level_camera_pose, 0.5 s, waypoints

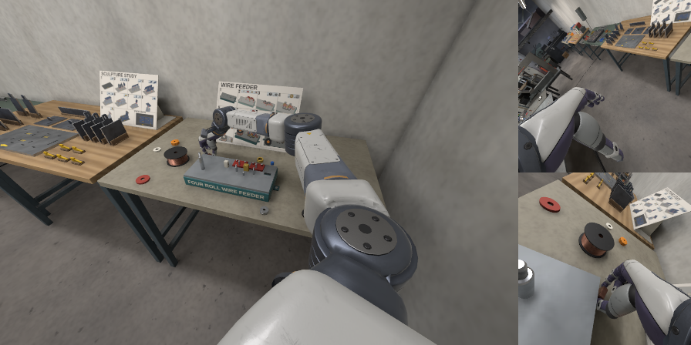R -220 475 697, 1 100 0, -87 1 49, 10, tips 15 29 124, 15 66 125, 7 43 71, -10 41 63, -21 40 57. L -591 -65 -114, 0 100 0, 81 0 -58, 96, tips 15 12 123, 21 -106 124, 4 -106 125, -13 -107 122, -28 -104 102. Base. Head -55 40. Camera 509, 0 64 77, 100 0 0
R445619424501600500413501549010t500500500i500500500m500500500r500500500l500500500 L352484222500600500581500442096t500500500i500500500m500500500r500500500l500500500 B500500500 E500500

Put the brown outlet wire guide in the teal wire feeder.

R450600421501600500413501549000t501514496i502487496m500500495r500500495l500500497 L352484221
